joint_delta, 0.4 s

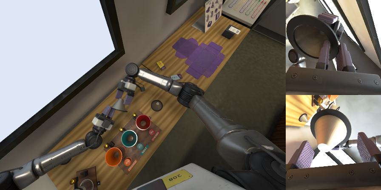R joints 46 15 -58 73 112 -93 -49, 441 19 371, -69 62 -38, -69 -40 60, 94. L joints 43 50 -98 116 -86 -42 -95, 411 95 372, 69 -71 9, 45 53 72, 18. Torso joints 639. Base. Head -20 69. Camera 213 -19 962, 34 -12 -93, -34 -94 0

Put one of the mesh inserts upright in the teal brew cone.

R542520510503538473521500 L522513481551662535379496 B500500500 E501500
